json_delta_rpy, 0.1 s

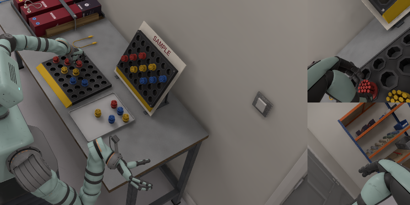R 387 -422 1234, 89 -45 -8, -46 -89 0, 81, tips 13 -10 103, 18 89 104, 3 90 105. L 541 519 855, 5 2 -100, -96 -29 -5, 33, tips 13 -16 104, 20 -62 105, 5 -61 105. Base. Camera -73 -952 2491, 40 49 -78, 85 -52 11

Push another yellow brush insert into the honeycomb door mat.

{"right": {"position": {"x": -0.4, "y": 0.0, "z": 0.1}}, "left": {"position": {"x": 1.0, "y": -13.6, "z": 10.8}, "rotation": {"roll": 1.6, "pitch": -2.3, "yaw": -1.3}, "grip": 0.45, "thumb": {"thumb_x": -0.2, "thumb_y": 1.5, "thumb_z": 0.0}, "index": {"index_x": 0.0, "index_y": -1.2, "index_z": 0.0}, "middle": {"middle_x": -0.5, "middle_y": -1.4, "middle_z": -0.5}}}
